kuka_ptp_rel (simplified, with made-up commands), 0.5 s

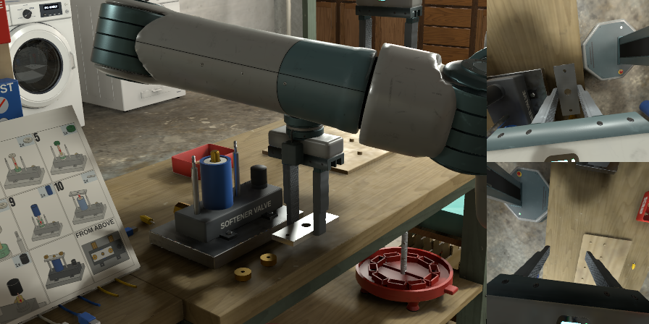R joints 116 54 -96 117 -70 97 -27, 505 -287 239, 0 0 -100, 100 -1 0, 90. L joints 103 26 -110 128 -90 71 10, 441 77 41, 0 0 -100, -100 1 0, 48. Torso joints 673. Base. Camera -237 949 538, 65 -69 -32, -74 -68 -4

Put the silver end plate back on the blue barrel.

R: PTP_REL {A1 -0.14, A2 -0.02, A3 -0.07, A4 0.00, A5 -0.13, A6 -0.11, A7 -0.02}
L: PTP_REL {A1 8.97, A2 3.29, A3 6.67, A4 -4.98, A5 14.30, A6 6.61, A7 -9.42}
L: GRIP(37.6)
SET_torso({t1 1.2})
